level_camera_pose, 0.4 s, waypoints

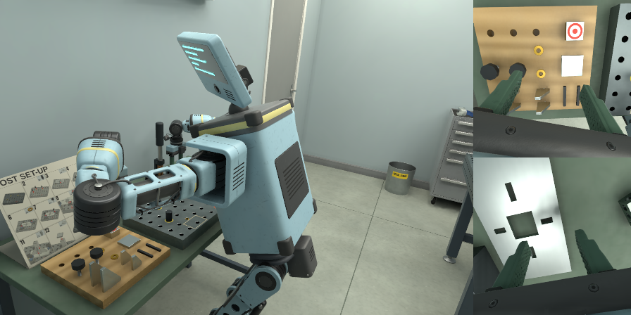R -279 683 1640, 0 100 0, 47 0 88, 59. L -378 535 946, -7 99 8, 68 -1 73, 76. Base. Camera 719, 2 35 94, 100 -6 0
R430671660500600500547500588059 L405634487493599508568499573076 B500500500

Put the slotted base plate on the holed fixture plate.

R427676660500600500548500588059 L395628475489599509562500578080
